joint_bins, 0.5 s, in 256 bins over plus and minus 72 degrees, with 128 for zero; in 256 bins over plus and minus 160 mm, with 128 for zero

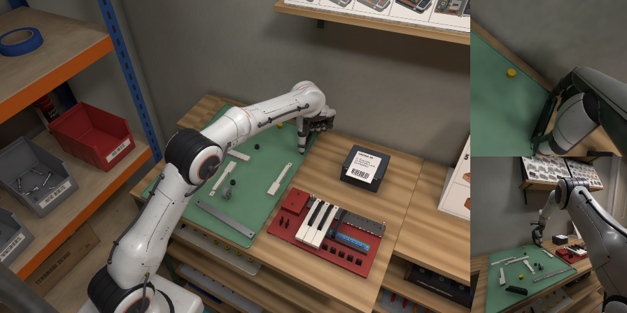R joints 17 43 64 3 48 -40, 824 -170 914, -5 0 -100, 100 3 -5, 65, tips 21 7 177, 21 125 178, 9 62 106, -14 57 94, -30 56 85. Torso joints 443. Base. Camera -86 -450 1801, 58 38 -71, 47 -88 -9

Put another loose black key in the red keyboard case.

128 128 128 128 128 128 95 128 134 128 128 123 128 128 128 128 128 128 128 129 128 127 128 128 128 128
